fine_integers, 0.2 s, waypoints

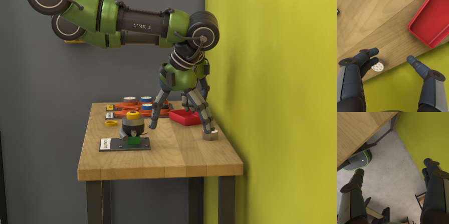R 617 -34 138, 6 1 -100, 98 -20 6, 126, tips 0 -75 146, 12 74 147, -12 74 147. L 568 407 87, 0 -2 -100, 32 95 -2, 62, tips 0 40 145, 12 -39 147, -12 -39 147. Base. Camera 911 -1303 481, -24 94 -23, 97 25 -1
61724,-3418,13817,24052,19738,807,12610,0,-7484,14559,1151,7362,14674,-1152,7362,14674,56796,40654,8688,-5063,-30992,351,6176,0,3999,14499,1152,-3854,14659,-1151,-3920,14651,0,0,0

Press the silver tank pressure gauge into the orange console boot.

61707,-3429,13820,24061,19744,818,12610,0,-7483,14560,1152,7361,14675,-1151,7361,14675,61080,35296,7399,-5510,-30921,268,6229,0,4086,14485,1151,-3837,14659,-1151,-3863,14640,9,10,0
